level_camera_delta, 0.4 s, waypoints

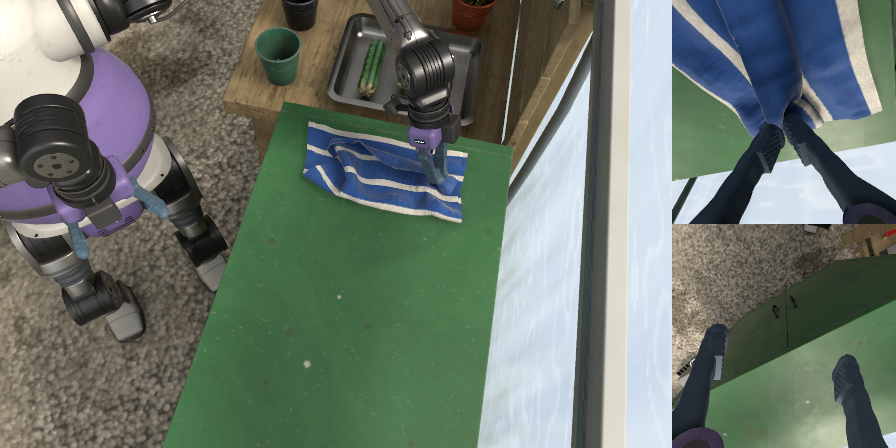R -286 696 336, 0 100 0, 85 0 52, 100. L 184 840 512, 22 92 -31, 50 17 85, 1. Camera 1886, 1 90 44, 100 -1 0

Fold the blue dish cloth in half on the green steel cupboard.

L506489507493494504499
